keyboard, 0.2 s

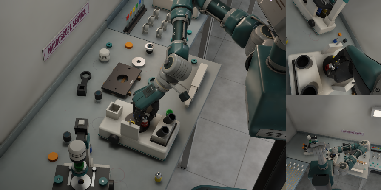R 60 1092 896, 0 100 -1, -93 -1 -37, 11, tips 17 29 124, 15 65 125, 7 45 69, -10 42 62, -22 40 56. Base. Camera 1186, 4 73 68, 100 -5 0

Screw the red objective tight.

> z2 thumb -8 1 0 index 7 -1 0
